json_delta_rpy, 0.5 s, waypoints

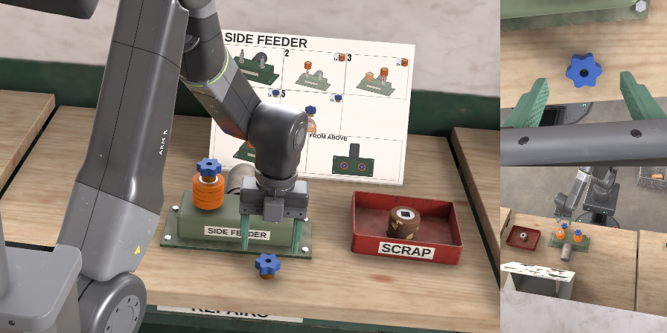R 405 -208 70, 0 0 -100, 6 -100 0, 74. Base. Camera -588 -251 833, 85 7 -52, 12 -99 6

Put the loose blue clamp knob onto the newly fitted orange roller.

{"arm": {"position": {"x": -1.0, "y": 0.1, "z": -50.8}}, "base": {"forward": 0.0, "left": 0.2, "turn_left": 0.0}}
